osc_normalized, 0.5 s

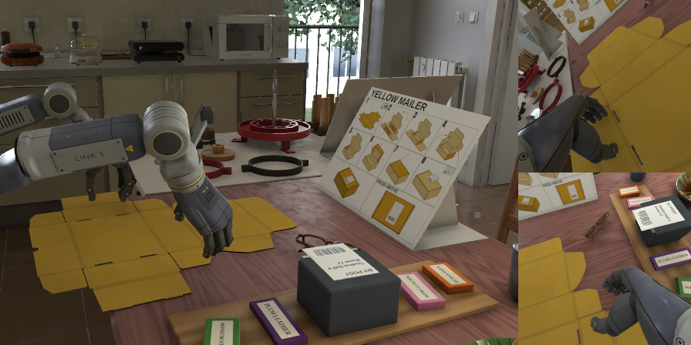R 628 -170 840, -11 68 -72, 74 -43 -52, 57, tips 15 11 124, 21 83 126, 4 83 125, -13 83 122, -28 85 109. L 512 174 798, -14 -1 -99, -99 -5 14, 53, tips 15 -13 124, 21 -80 125, 4 -81 125, -12 -81 122, -28 -83 109. Base. Camera 392 -1042 1219, 36 89 -30, 93 -37 1

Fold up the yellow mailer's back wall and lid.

[0.245, 0.013, 0.174, 0.377, 0.033, -0.438, -0.29, -0.001, -0.012, 0.000, 0.000, 0.012, 0.000, 0.000, 0.014, 0.000, 0.000, 0.012, 0.000, 0.002, 0.008, 0.000, -0.180, -0.612, -0.017, 0.015, -0.143, 0.014, -0.09, 0.000, 0.000, 0.000, 0.000, 0.000, 0.000, 0.000, 0.000, 0.000, 0.000, 0.000, 0.000, 0.000, 0.000, 0.000, 0.000, 0.000, 0.000]
